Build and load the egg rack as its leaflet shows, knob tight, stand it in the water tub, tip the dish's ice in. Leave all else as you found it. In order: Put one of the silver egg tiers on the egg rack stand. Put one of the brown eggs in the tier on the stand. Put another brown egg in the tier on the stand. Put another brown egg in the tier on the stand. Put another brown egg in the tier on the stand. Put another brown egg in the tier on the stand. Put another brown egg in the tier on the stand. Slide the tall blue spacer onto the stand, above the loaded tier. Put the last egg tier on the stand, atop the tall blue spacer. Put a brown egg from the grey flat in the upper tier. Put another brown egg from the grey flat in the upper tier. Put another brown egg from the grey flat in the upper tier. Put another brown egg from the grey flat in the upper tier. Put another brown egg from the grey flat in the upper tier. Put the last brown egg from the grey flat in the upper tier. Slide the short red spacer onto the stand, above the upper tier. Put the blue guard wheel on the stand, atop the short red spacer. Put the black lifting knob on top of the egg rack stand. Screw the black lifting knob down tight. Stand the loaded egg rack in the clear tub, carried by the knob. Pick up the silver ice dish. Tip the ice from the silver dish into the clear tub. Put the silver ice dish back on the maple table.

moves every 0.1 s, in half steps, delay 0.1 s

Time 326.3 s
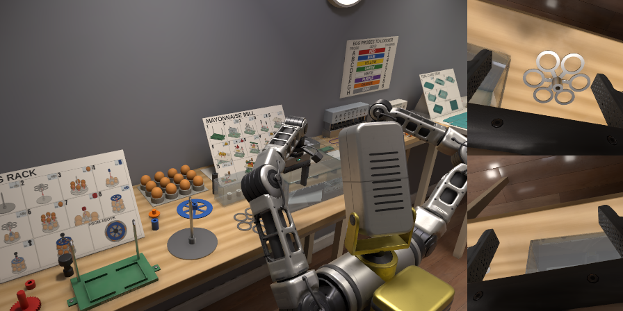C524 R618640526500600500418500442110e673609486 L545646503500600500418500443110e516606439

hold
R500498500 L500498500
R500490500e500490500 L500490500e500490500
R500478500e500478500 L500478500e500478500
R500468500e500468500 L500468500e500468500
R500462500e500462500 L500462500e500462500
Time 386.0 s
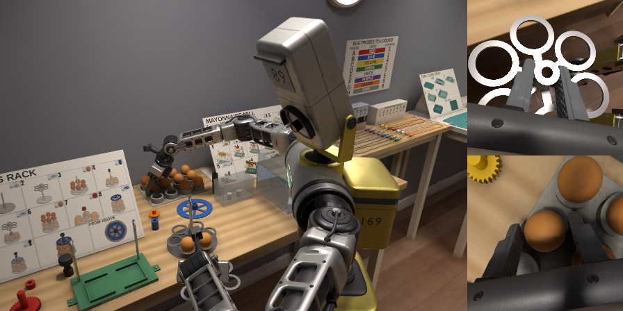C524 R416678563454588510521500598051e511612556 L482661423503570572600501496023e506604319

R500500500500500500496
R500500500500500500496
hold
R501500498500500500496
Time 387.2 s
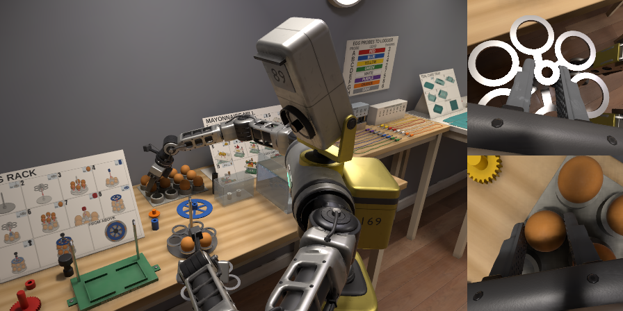C524 R416678563454588510521500598041e511612556 L482661423503570572600500496023e506604319

R501432498
R505424494500498500500
R512438486501494498500
R523462469500486500500
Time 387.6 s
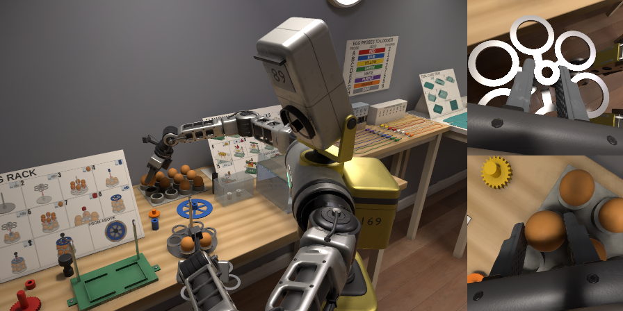C524 R417665561454588509520500598041e514606558 L482661423503570572600501495023e506604319

R536484451500478500500
R551498436498470499500
R558502426498466499500
R561506421500464500500
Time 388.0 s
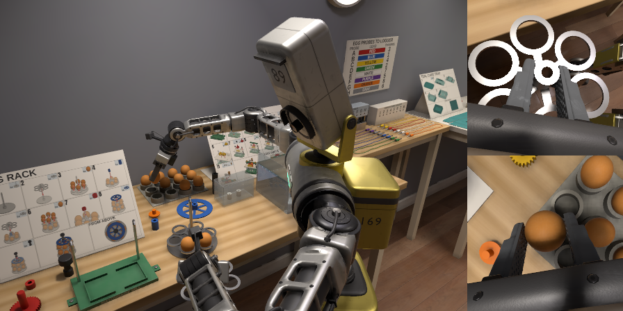C524 R425662550453588501501500600041e523606563 L482661423503570572600500495023e506604319

R561506421500464500500
R561506421498464499500
R561506421498464499500
R561504421498464499500e523494507
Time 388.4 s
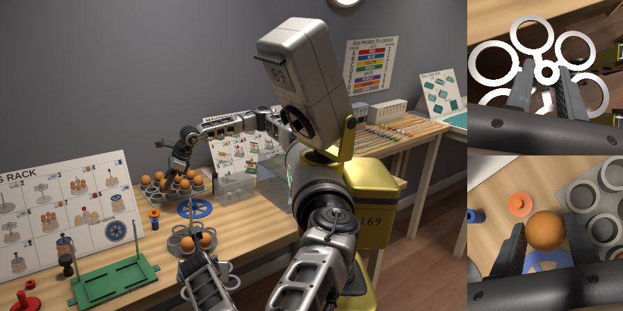C524 R439663533454588488475500597041e531606566 L482661423503570572600500495023e506604319

R561504421501464498500
R563504420501464498500
R563506420498464499500
R562506422498466499500
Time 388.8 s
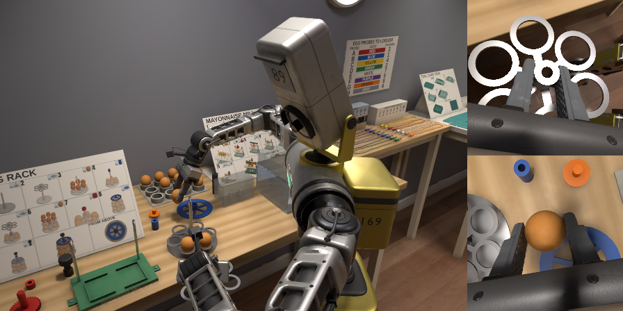C524 R452664515459588477450499586041e535605567 L482661423503570572600500496023e506604319

R561506424498466499500
R551504434500470500500
R539502450500476500500
R523500473
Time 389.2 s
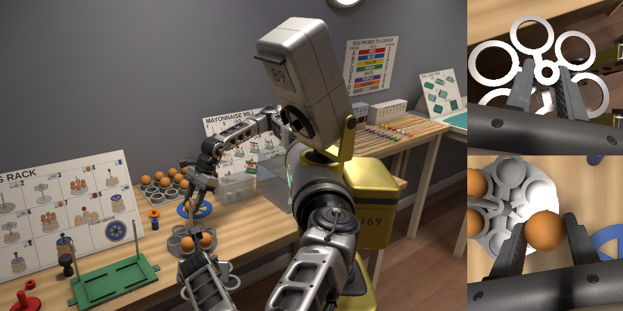C524 R464665500466588468431499572041e535606567 L482661423503570572600500495023e506604319

R509500491
hold
hold
R499524502
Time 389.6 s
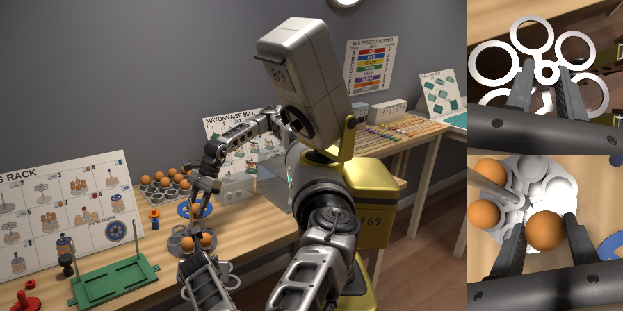C524 R467665498467588467429500570041e535606567 L482661423503570572600500495023e506604319

R499548502
R500550500
R500540500
R500530500
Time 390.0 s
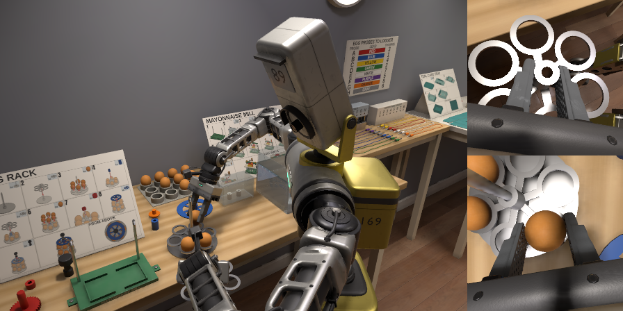C524 R466673498467588466429500570041e534609566 L482661423503570572600500496023e506604319

R500518500
R500508500
R500502500500502500510e497492501
hold
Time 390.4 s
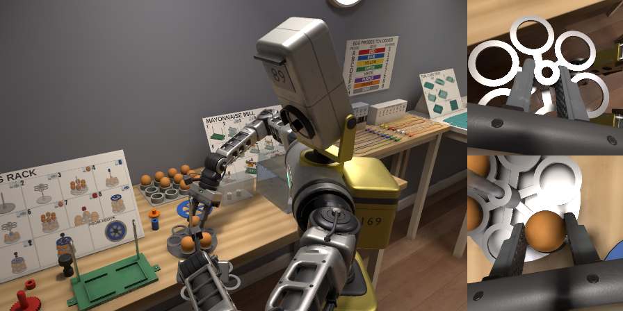C524 R466677498467588467429500570041e533609566 L482661423503570572600501496023e506604319

hold
hold
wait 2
R500464500
R501430503
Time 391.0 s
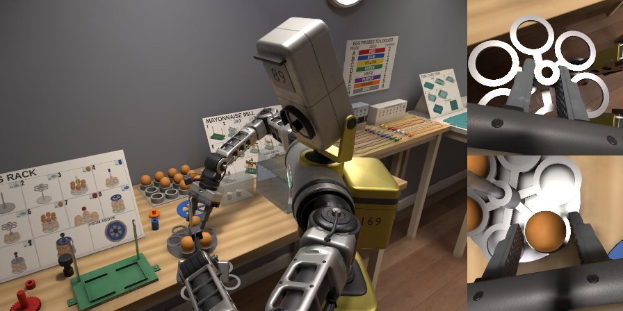C524 R466676498467588467429500571051e533608566 L482661423503570572600500496023e506604319

R497424519500506500500
R493436539500516500500
R486450567500526500500
R480464588500534500500
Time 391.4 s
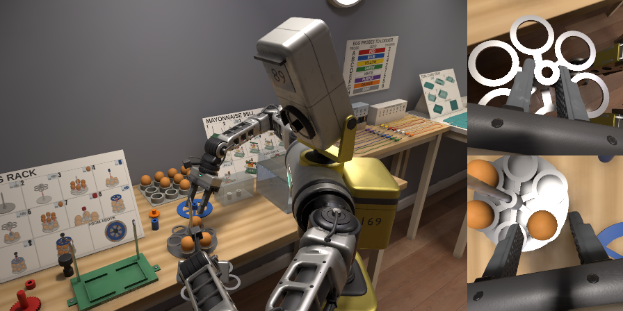C524 R465661504464588470435500576051e541604568 L482661423503570572600500495023e506604319

R471484600500538500500
R467502604500538500500
R463512607500538500500
R463512607500538500500
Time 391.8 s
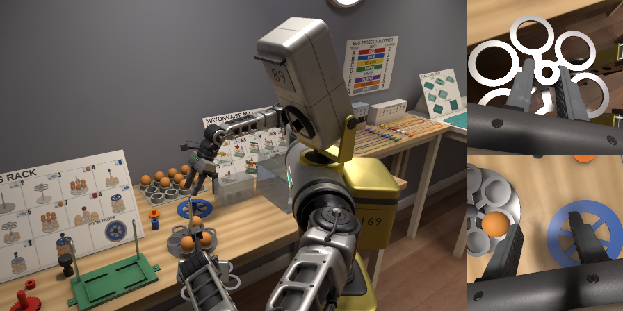C524 R459658526457588480459500591051e547604569 L482661423503570572600500496023e506604319

R463512604500536500500
R464512605502536501500
R464512605502538501500
R464512605502538501500
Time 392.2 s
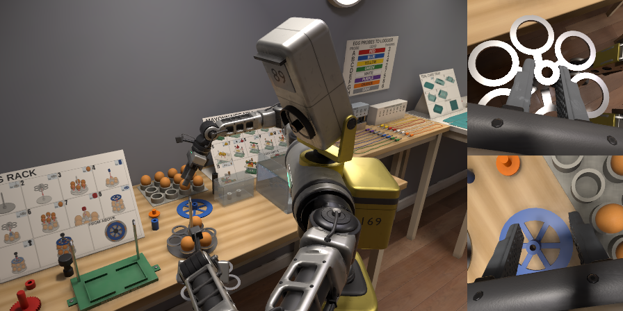C524 R451661549453588493486500599051e546604568 L482661423503570572600501496023e506604319

R464514605500538500500
R466512602500536500500e468500497
R471508588502532501500e468496497
R477506567502524501500
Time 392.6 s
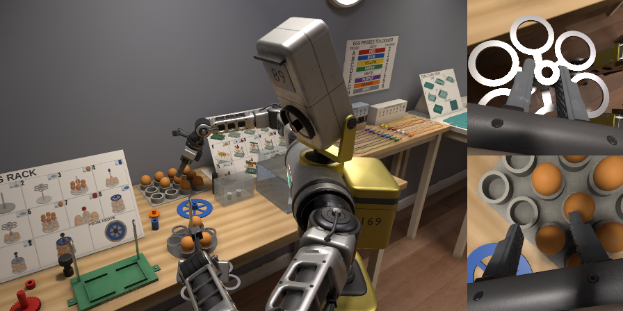C524 R443664572454588506514501599051e540605568 L482661423503570572600501496023e506603319

R488504537502514501500
hold
hold
hold
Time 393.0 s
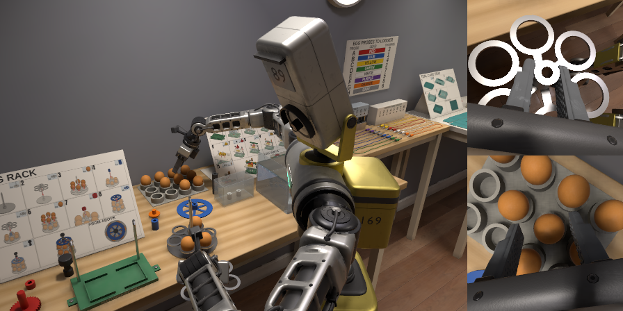C524 R441665579454588511522500597051e538605567 L482661423503570572600500495023e506604319

R500522500
R500546500
R500552500
R501546498
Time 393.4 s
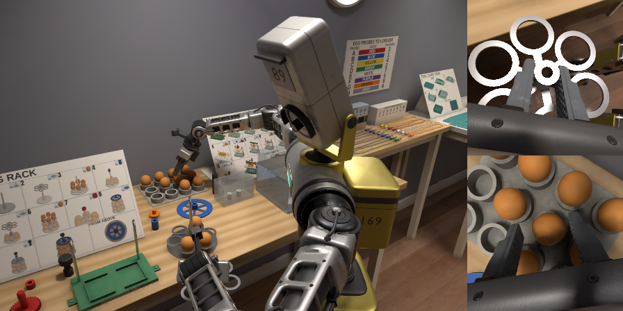C524 R441671579454588511522500597051e536606567 L482661423503570572600500496023e506604319

R501534498
R500522500
R500510500
hold
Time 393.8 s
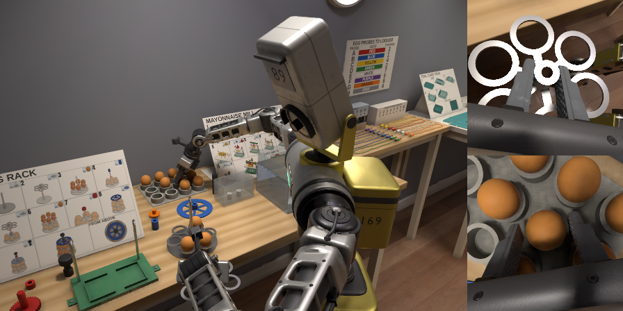C524 R441677579454588511522500597051e535608567 L482661423503570572600501496023e506604319

R500500500
R500500500500500500496
hold
R500500500500500500496
R500500500500500500496
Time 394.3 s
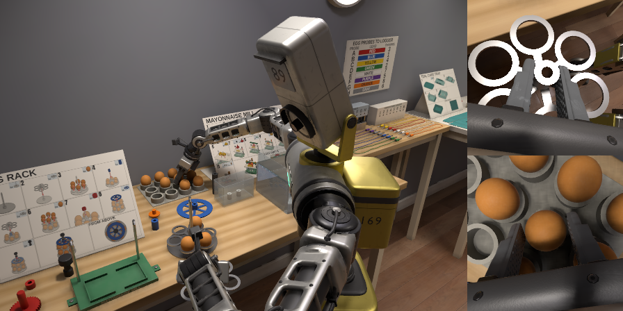C524 R441678579454588511522500597047e535608567 L482661423503570572600500496023e506604319

hold
R500500500500500500496
R500500500500500500496
hold
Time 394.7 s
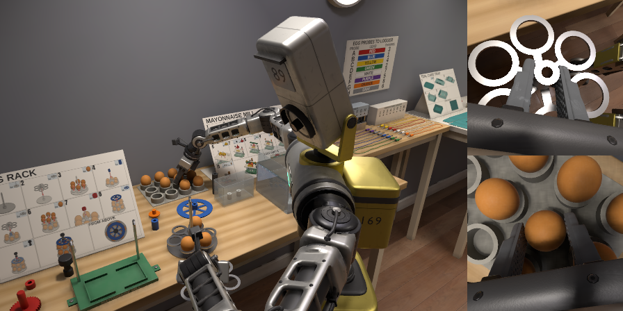C524 R441678579454588511522500597041e535608567 L482661423503570572600500496023e506604319

R500500500500500500496
R500500500500500500496
R500500500500500500505
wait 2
R500464500
R501432498
R502424492500496500500
R503440481498492499500
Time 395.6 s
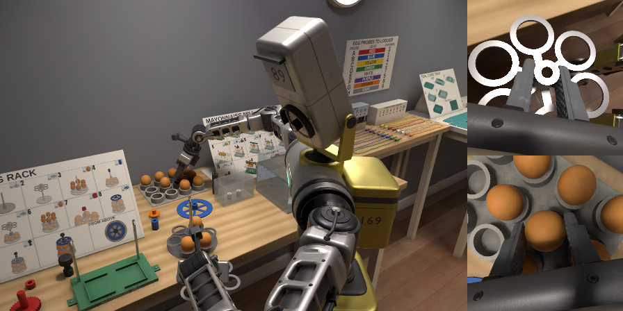C524 R441668578454588511522500598041e538605567 L482661423503570572600500495023e506604319

R505464460498484499500
R507486434500474500500
R510498420500468500500
R511502413500466500500
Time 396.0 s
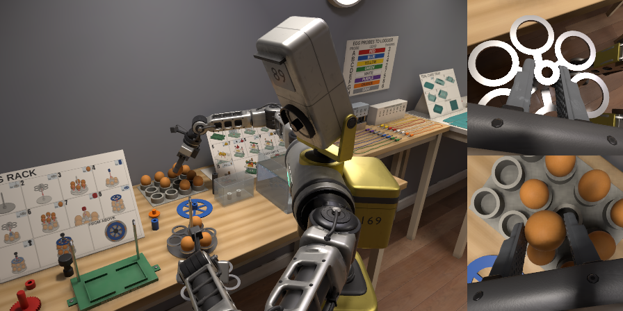C524 R443662568453588504507500600041e540605568 L482661423503570572600500495023e506604319

R511504412500464500500
R512504410500464500500
R511502409498464499500
R511502407498464499500
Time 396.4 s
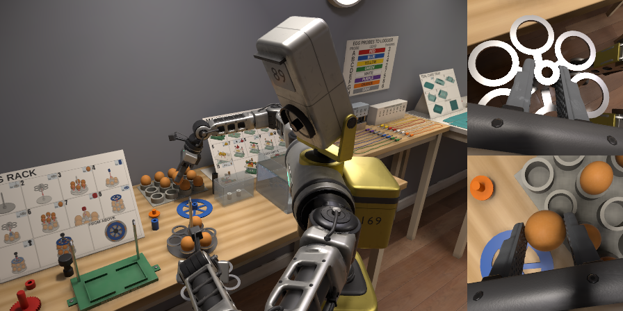C524 R445662548454588491480499598041e540605568 L482661423503570572600500495023e506604319

R513504408500464500500e485498499
R514504411500464500500e479496498
R512502410500462500500
R512504410498462499500
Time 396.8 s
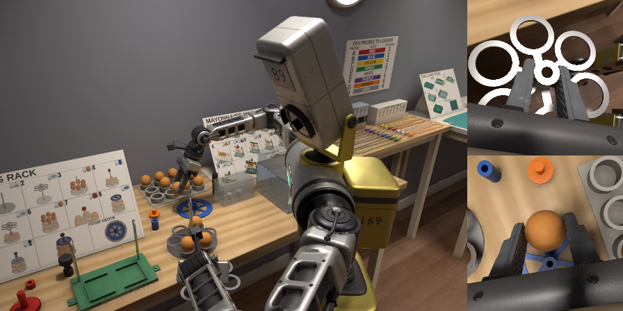C524 R448663528458588479454499589041e536605567 L482661423503570572600500495023e506604319

R514504411498464499500
R515504413500466500500
R516502412500466500500
R513504412500464500500
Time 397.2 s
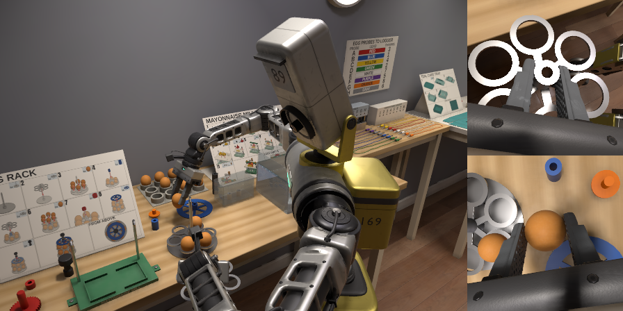C524 R451664508466588468432500573041e529606565 L482661423503570572600501496023e506604319

R513504421500468500500e458498485
R511502438500474500500
R507500465
R502500487498496499500
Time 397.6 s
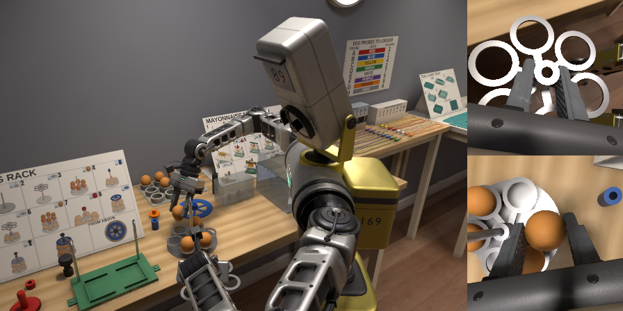C524 R454665493473589462418500557041e521606562 L482661423503570572600500496023e506604319

hold
hold
R499524502
R499546502500498500500
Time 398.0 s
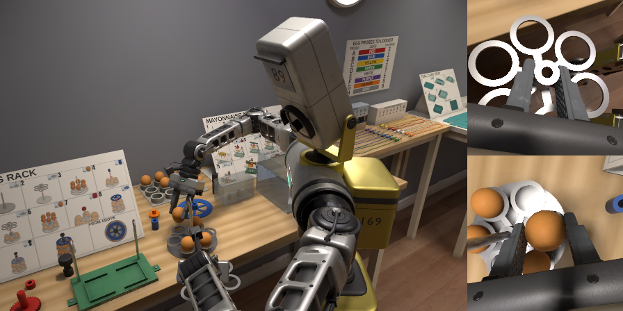C524 R454665492474588461417500556041e521607562 L482661423503570572600500495023e506604319

R498550499
R498542499
R500530500
R501518503
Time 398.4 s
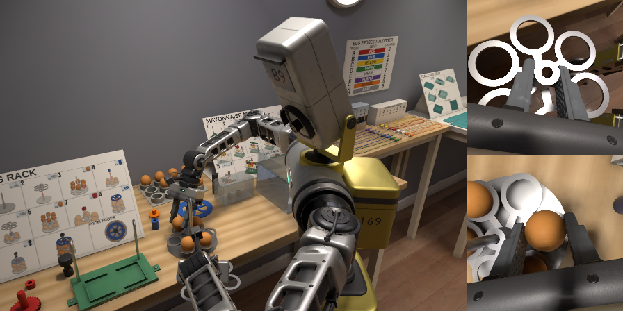C524 R453675492474588461417500555041e519610561 L482661423503570572600500496023e506604319

R502508501
R500504500500500500510
hold
R500500500
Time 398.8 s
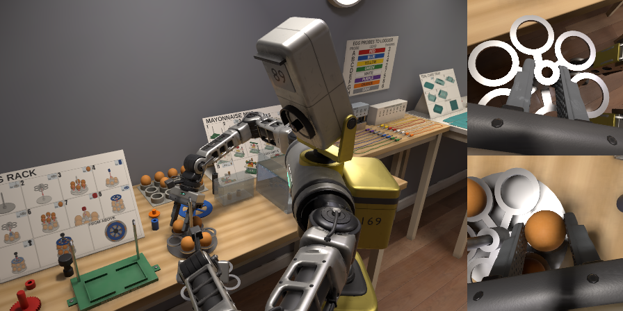C524 R453677493474588461417500555051e519610561 L482661423503570572600501496023e506604319

hold
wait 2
R500466500
R501434503
R500436518
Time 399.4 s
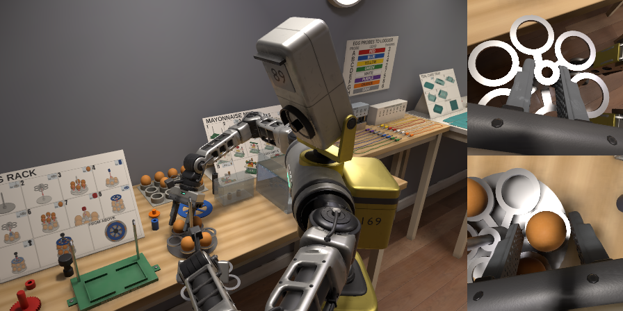C524 R453672493474588461417500555051e521608562 L482661423503570572600500495023e506604319

R499458538500498500500
R495480567500496500500
R495494589500494500500
R496500606500494500500
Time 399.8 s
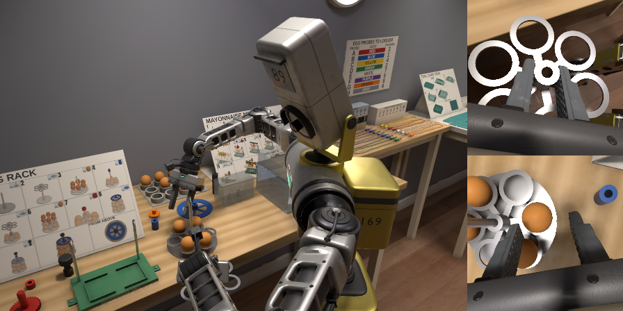C524 R453664504475588460416500554051e528606565 L482661423503570572600500495023e506604319

R496502610500494500500
R496502610500494500500
R495502612500492500500
R495500612500492500500
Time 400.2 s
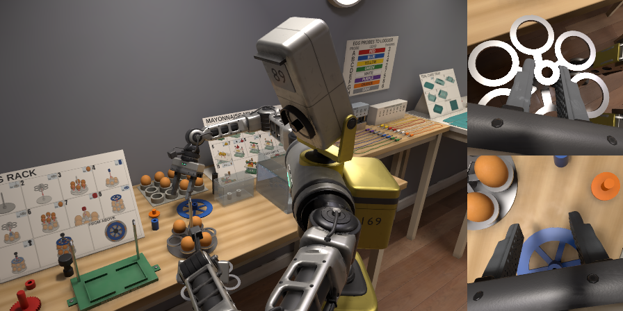C524 R452664528477588459413500550051e535606567 L482661423503570572600500496023e506604319

R495502612502494501500e499494502
R495502612502494501500
R494500609502494501500
R496502592501494498500
